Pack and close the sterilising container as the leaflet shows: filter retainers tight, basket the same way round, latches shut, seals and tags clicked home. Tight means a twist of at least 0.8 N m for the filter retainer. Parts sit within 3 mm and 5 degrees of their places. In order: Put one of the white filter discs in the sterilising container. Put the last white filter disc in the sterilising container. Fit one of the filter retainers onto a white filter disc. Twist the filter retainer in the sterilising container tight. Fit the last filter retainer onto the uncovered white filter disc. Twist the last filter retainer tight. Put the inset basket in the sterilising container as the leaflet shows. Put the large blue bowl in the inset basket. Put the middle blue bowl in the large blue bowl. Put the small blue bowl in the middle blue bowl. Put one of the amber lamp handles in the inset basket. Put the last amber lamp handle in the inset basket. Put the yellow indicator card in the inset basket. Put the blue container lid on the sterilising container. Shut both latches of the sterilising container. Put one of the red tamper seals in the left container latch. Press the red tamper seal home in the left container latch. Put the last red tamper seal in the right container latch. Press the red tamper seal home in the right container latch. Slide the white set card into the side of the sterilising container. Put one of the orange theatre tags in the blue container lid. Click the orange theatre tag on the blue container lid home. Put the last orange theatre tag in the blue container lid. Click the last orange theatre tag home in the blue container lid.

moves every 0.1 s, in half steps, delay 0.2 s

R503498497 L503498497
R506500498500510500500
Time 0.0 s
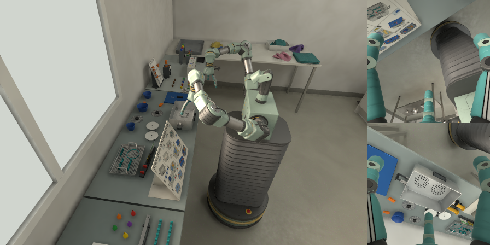C538 R554708639500600500483500401142t500418647i571541647m429541647e622643658 L521701533500600500517500599142t500582647i571459647m429459647e538659466

R508506499500526500500
R515516500500550500500
R522526502500576500500
R527530502500588500500
R527530504500588500500e513510512
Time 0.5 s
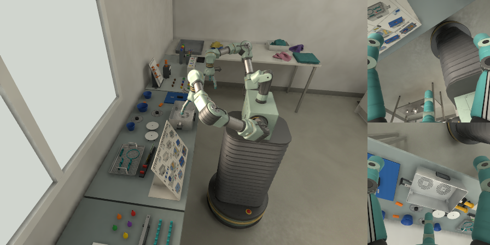C538 R555710640500600500465500406142t500418647i571541647m429541647e623643659 L521701532500600500517500599142t500582647i571459647m429459647e538659466

R524524501500574500500e509510511
R518518501500556500500e505508507
R511510500500536500500e501504502
Re496502500 L501498497
hold
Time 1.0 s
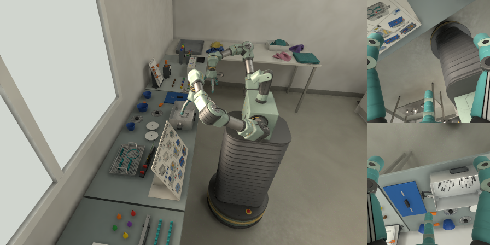C538 R560717641500600500420500439142t500418647i571541647m429541647e627645661 L521701533500600500517500599142t500582647i571459647m429459647e538659466

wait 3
R503496497
R505494496
hold
hold
R503496497
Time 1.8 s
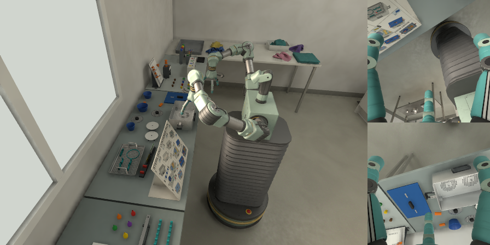C538 R560717641500600499418500443142t500418647i571541647m429541647e627645661 L521701533500600500517500599142t500582647i571459647m429459647e538659466

hold
hold
R501498497
hold
R500500500
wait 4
B502499507
B505498519
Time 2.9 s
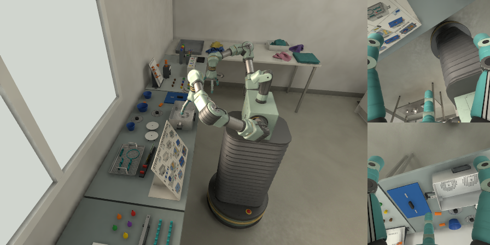C538 R560717641500600499418500443142t500418647i571541647m429541647e627645661 L521701533500600500517500599142t500582647i571459647m429459647e538659466

B509497534
B513495547
R497498497502500499500 B517494558
B519494566
B520493571
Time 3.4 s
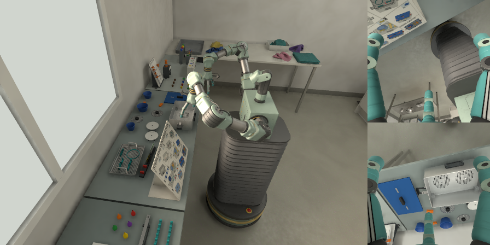C538 R548717635500600499423499436142t500418647i571541647m429541647e612645662 L519701524500600500507500600142t500582647i571459647m429459647e542659460

R505496495 B521493573
B520493572
B519494567
B517495560
B514495550
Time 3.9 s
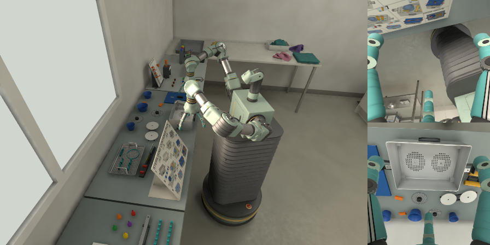C538 R514717614500600500443500418142t500418647i571541647m429541647e570644656 L516701499500600500481500598142t500582647i571459647m429459647e555659443

B510496537
B506498523
hold
hold
hold
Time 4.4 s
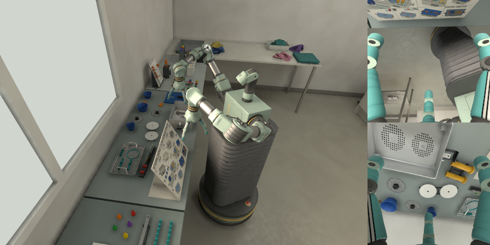C538 R496717596500600500457500410142t500418647i571541647m429541647e545644647 L517701483500600500465500594142t500582647i571459647m429459647e565659434

hold
hold
hold
hold
hold
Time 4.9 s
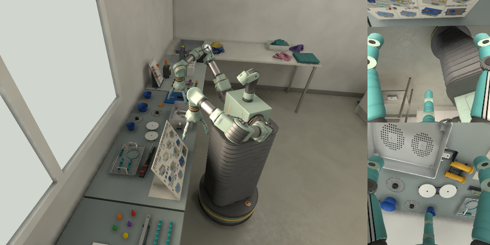C538 R497717596500600500457500410142t500418647i571541647m429541647e544645646 L518701483500600500465500594142t500582647i571459647m429459647e565659434

hold
R507496509
R508496515
R506496515
hold
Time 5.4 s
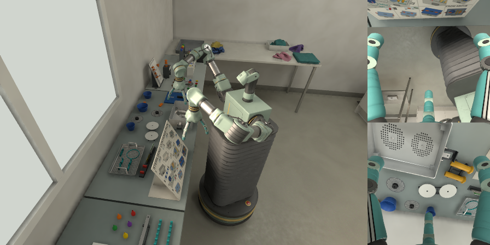C538 R497717596500600500457500410142t500418647i571541647m429541647e544645647 L518701483500600500465500594142t500582647i571459647m429459647e565659434

hold
hold
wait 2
R502498498500502500500
hold
hold
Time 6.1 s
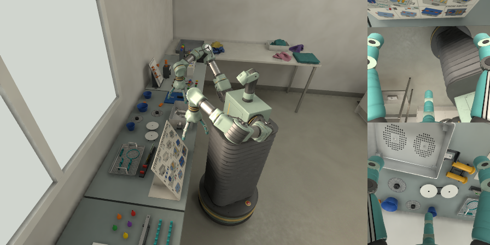C538 R497717598500600500457500410142t500418647i571541647m429541647e546645648 L517701483500600500465500594142t500582647i571459647m429459647e565659434

hold
hold
R502496500
hold
hold
hold
hold
hold
hold
R504498499
hold
hold
hold
hold
hold
R502496498
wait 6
R490510499500482500500t500508500i493496500m507496500e480512497
R474524496500462500500t500512500i490494500m510494500e464520495
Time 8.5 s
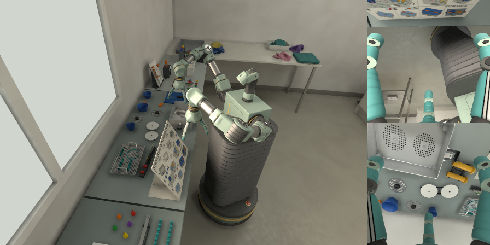C538 R497717598500600500457500410142t500418647i571541647m429541647e545645648 L518701483500600500465500594142t500582647i571459647m429459647e565659434

R448548494500432500500t500511500i490494500m510494500
R426566493500406500500t500509499i493496499m507496499
R412580493500386500500t500505500
R404588492500374502500t500498500i498499500m502499500
R402590492500368502500t500505501i487493501m513493501
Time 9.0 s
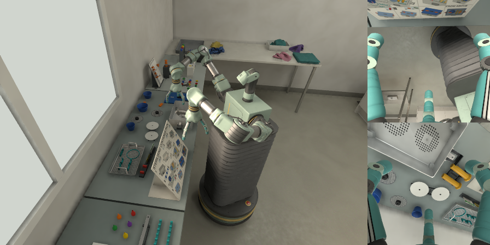C538 R489724597501600500490500401121t500431647i559534647m441534647e537649646 L518701483500600500465500594142t500582647i571459647m429459647e565659434

R400590493500368502500t500501500i499500500m501500500 L504498499
R400590493500368502500t500508501i490494501m510494501
R400590491500368502500t500499499i506503499m494503499e417574447
R400590491500368502500
R402588492500370502500
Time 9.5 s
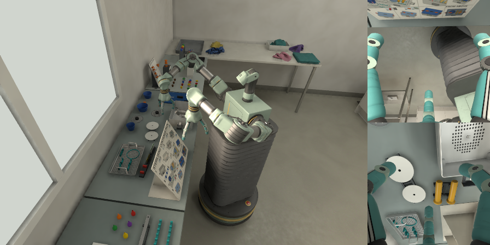C538 R467744596501600500576500435108t500436647i552530647m448530647e519660636 L517701483500600500465500594142t500582647i571459647m429459647e565659434

R412580493498382502500
R426568493498400502500
R444548494500424502500
R462532495499448504500
R480514497499470504500
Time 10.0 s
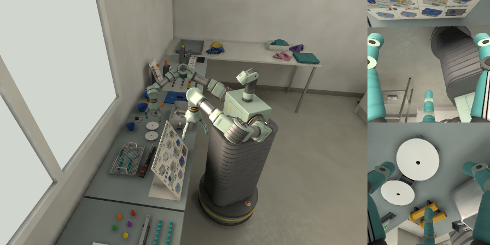C538 R446763595501600500598499521115t500434646i557533646m443533646e504676624 L517701482500600500465500594142t500582647i571459647m429459647e565659434

hold
hold
R502496498500500500500
hold
hold
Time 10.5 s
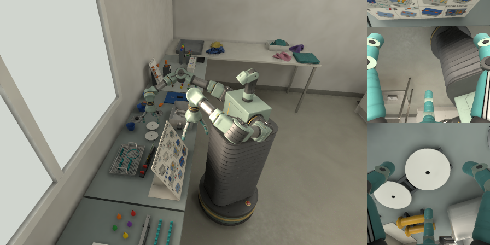C538 R441768594500600500590500544115t500434646i557533646m443533646e501681621 L518701483500600500465500594142t500582647i571459647m429459647e565659434

R517484507500488500500
R534470517500474500500
R558446533500452500500
R578428544500436500500
R592414550500422500500
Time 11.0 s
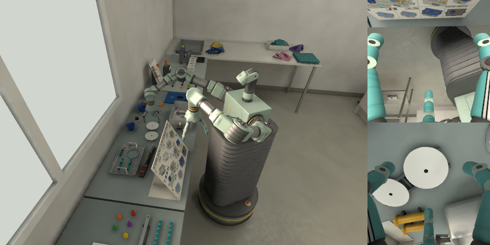C538 R443766595500600500587500549115t500434646i557533646m443533646e503680623 L517701482500600500465500594142t500582647i571459647m429459647e565659434

R600408549500414500500
R603404539502410498500
R607402526502408498500
R608400508502406498500
R610400492500406498500
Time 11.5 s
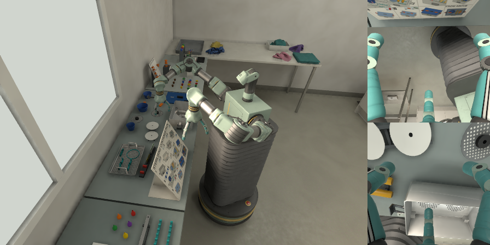C538 R461749605499600499547501588116t500434646i557533646m443533646e518667641 L518701483500600500465500594142t500582647i571459647m429459647e565659434

R611402476500408498500
R606404465502412498500
R597414462502422498500
R584424464502432498500
R565444471500448498500
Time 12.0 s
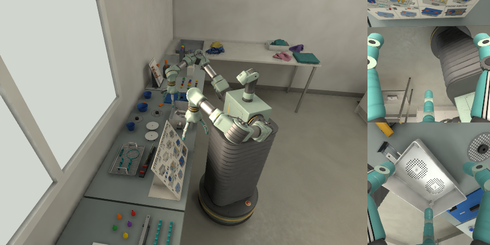C538 R484728603499600500479500598116t500434646i557533646m443533646e535657651 L518701483500600500465500594142t500582647i571459647m429459647e565659434

R545460480500464498500e514486498
R526476488500480498500
hold
hold
hold
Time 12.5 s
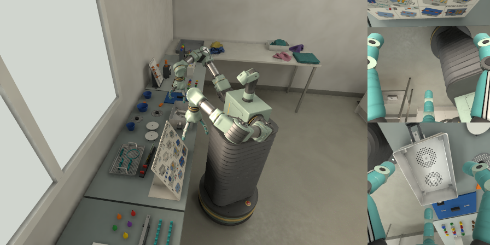C538 R497717598500600500445500583116t500434646i557533646m443533646e542652652 L518701483500600500465500594142t500582647i571459647m429459647e565659434

hold
hold
R502498500e501488490
Re511474483
R502496502e515466478
R502496502e511474483
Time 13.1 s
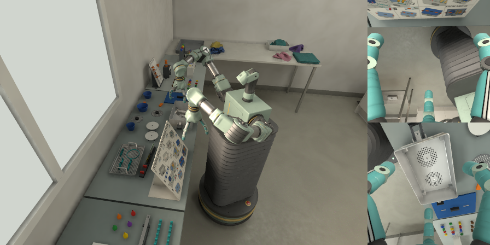C538 R497717598500600500444500583116t500434646i557533646m443533646e542651651 L517701483500600500465500594142t500582647i571459647m429459647e565659434

Re503486490
hold
hold
hold
hold
R503496496498500502500
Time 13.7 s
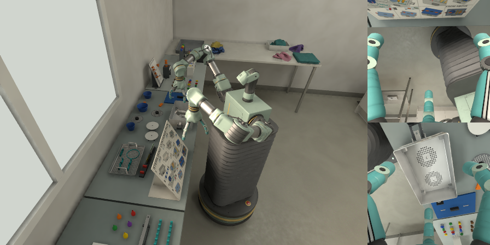C538 R497717598500600500444500583116t500434646i557533646m443533646e545647649 L517701483500600500465500594142t500582647i571459647m429459647e565659434

hold
hold
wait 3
R504498501502500500500
hold
Re497492490
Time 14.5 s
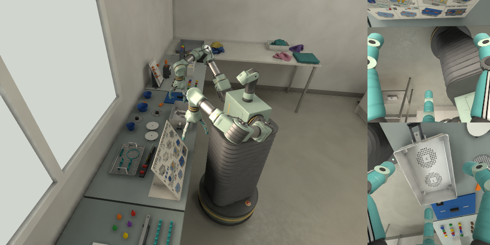C538 R497717598500600499444500583116t500434646i557533646m443533646e545647649 L517701483500600500465500594142t500582647i571459647m429459647e565659434

hold
hold
hold
R480496497500512500500
R450496495500528500500
